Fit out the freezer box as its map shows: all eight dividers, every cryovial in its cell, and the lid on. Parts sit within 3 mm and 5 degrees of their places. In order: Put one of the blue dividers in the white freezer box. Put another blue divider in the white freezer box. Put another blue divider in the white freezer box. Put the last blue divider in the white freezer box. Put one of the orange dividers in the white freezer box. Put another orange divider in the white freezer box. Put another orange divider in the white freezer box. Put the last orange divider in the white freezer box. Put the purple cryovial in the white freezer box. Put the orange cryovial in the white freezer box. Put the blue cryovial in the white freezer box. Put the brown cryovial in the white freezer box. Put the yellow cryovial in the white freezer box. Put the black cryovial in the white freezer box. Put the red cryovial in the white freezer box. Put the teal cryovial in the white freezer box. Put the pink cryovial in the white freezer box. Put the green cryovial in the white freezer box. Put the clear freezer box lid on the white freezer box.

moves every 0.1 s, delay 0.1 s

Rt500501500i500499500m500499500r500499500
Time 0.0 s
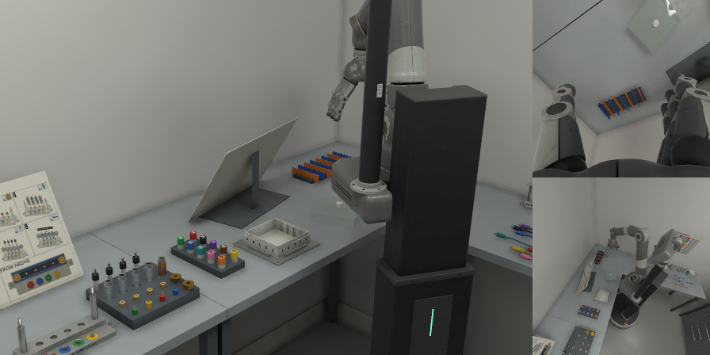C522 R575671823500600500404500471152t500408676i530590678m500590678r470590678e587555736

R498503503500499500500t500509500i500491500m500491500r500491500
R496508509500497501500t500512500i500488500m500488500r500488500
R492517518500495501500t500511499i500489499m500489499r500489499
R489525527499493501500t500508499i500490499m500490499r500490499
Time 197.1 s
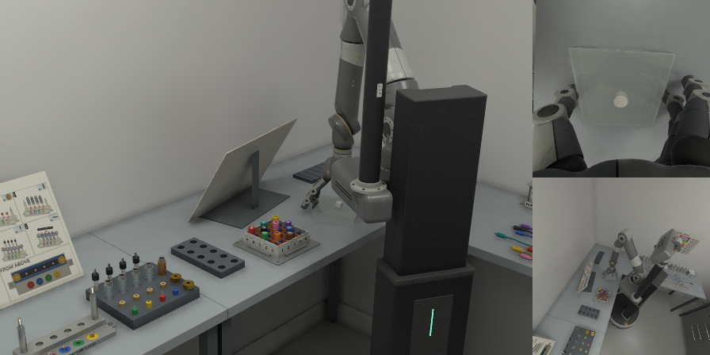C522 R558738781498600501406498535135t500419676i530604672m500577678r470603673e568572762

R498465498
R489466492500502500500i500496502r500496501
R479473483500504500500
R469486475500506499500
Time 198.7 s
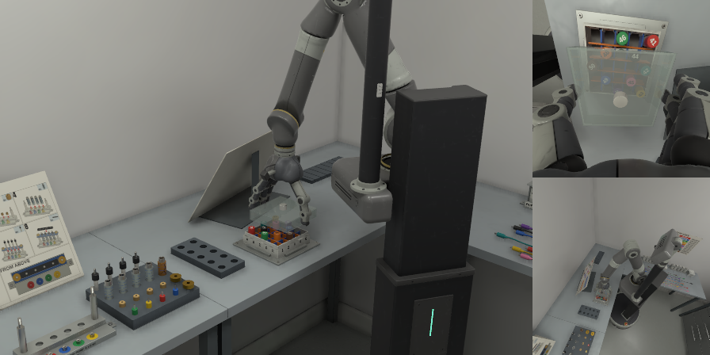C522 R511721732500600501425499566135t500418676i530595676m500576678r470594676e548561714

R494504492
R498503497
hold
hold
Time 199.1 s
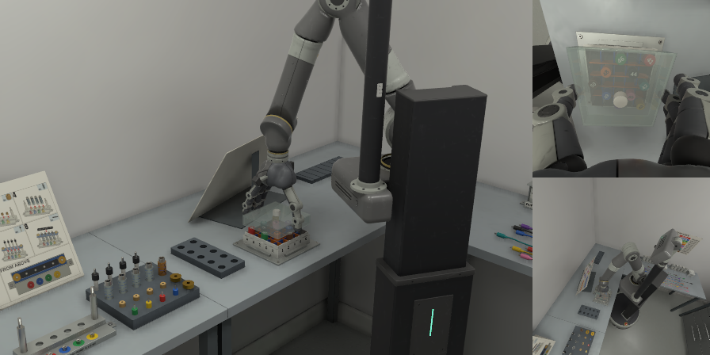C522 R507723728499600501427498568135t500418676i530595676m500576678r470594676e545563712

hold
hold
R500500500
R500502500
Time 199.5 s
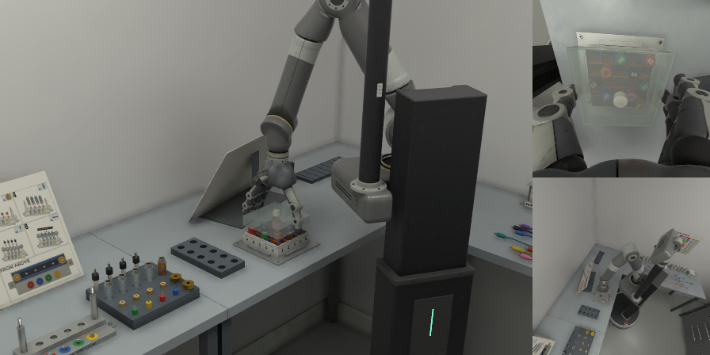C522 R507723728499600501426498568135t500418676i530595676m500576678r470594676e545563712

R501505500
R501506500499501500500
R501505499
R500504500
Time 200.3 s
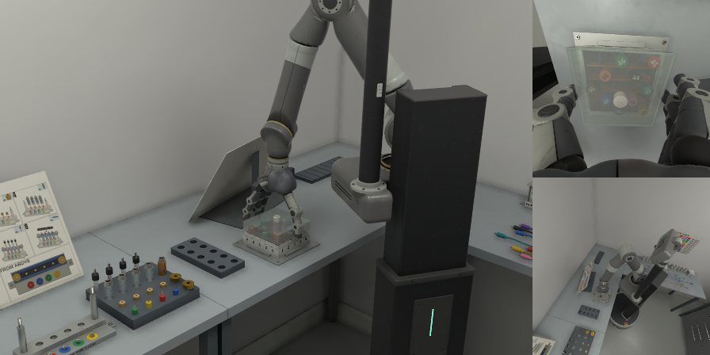C522 R507727727499600500427499568135t500418676i530595676m500576678r470594676e541565714

R500505500
R500505500
R501505500
R501504500
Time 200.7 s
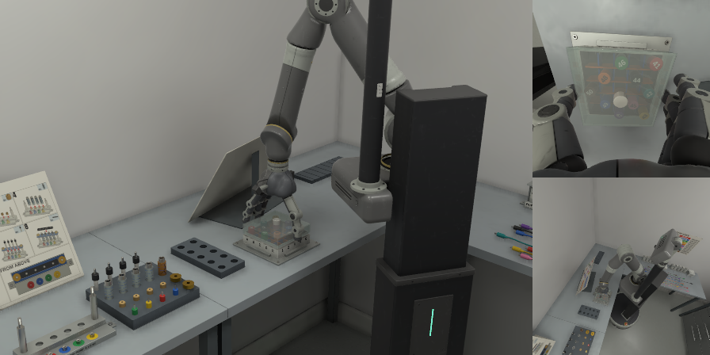C522 R507730727499600500427499568135t500418676i530595676m500576678r470594676e539567715

R500502500
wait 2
Rt500507502m500490502
Rt500502501m500498501
Rt500499500m500501500
Rt500498500m500502500
Rt500497500m500503500
Rt500494500i500504498m500507500r500504498
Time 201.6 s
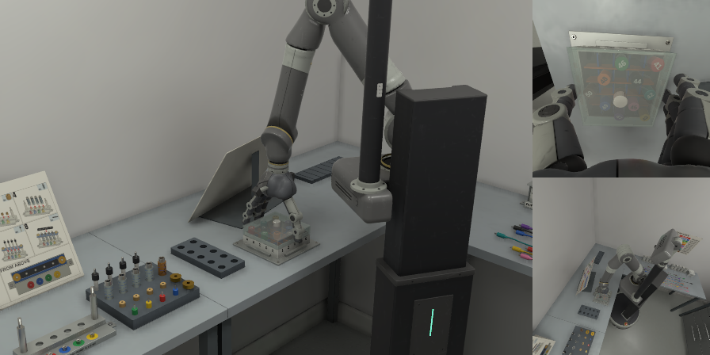C522 R507731727499600501427499568140t500416676i530595676m500579678r470594676e538568715

Rt500493500i500516491m500509500r500514493
Rt500496500i500520488r500522488
Ri500519487r500520488
Ri500515489r500514490
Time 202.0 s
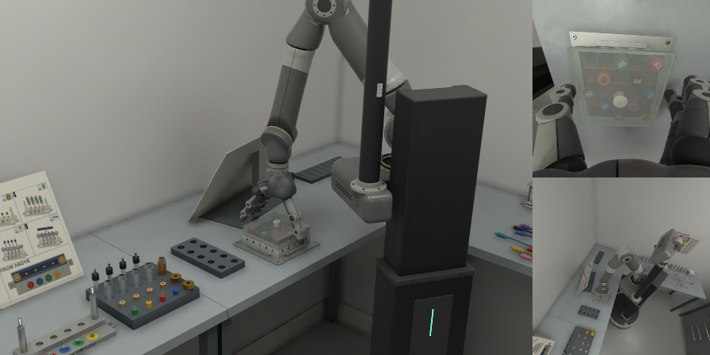C522 R507731727499600500427499568152t500409676i530611668m500588678r470611668e538568715

R500498500i500510492r500510492
R500490500i500506495
R501480500i500503497r500504496
R501471500r500502498
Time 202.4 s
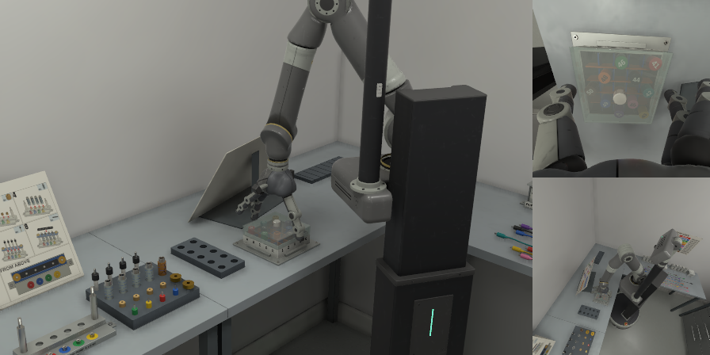C522 R507728727499600500427499568152t500409676i530623658m500588678r470623658e539567715

R500465500
R500462500
R500462500
R500466500
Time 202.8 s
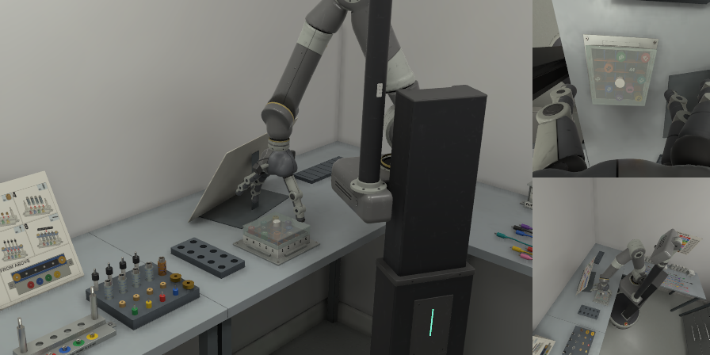C522 R508712727498600500427498568152t500410676i530624657m500588678r470624657e554558711

R500473500
R500483500
R500492500
R499497500
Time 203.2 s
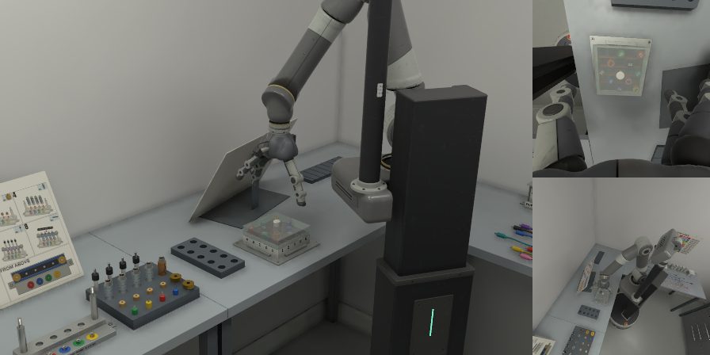C522 R508701727498600500427498568152t500410676i530624657m500588678r470624657e566554709

R499499500
R500499500
hold
hold
hold
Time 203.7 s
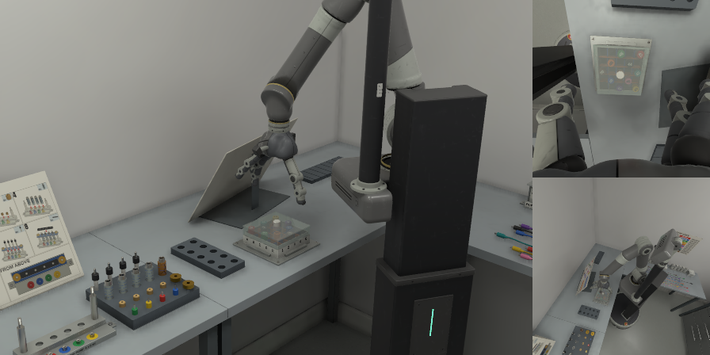C522 R507701727499600500427499568152t500410676i530624657m500588678r470624657e567554709

hold
hold
hold
hold
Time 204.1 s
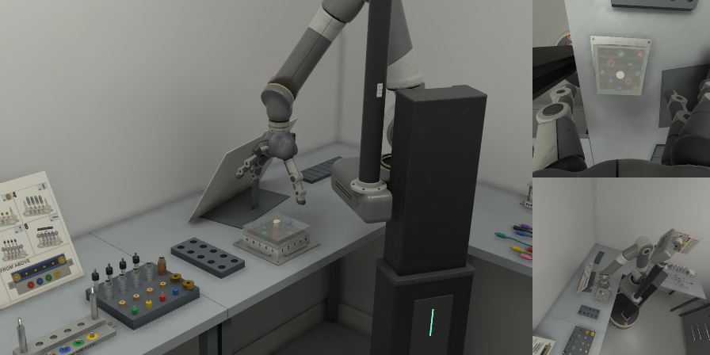C522 R507701727499600500427499568152t500410676i530624657m500588678r470624657e567554709

hold
hold
hold
hold
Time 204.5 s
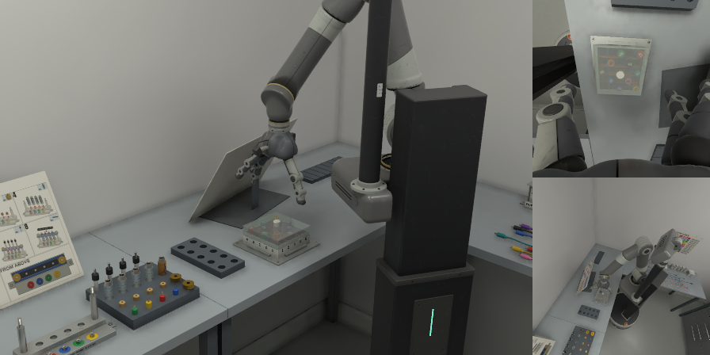C522 R507701727499600500427499568152t500410676i530624657m500588678r470624657e567554709

done
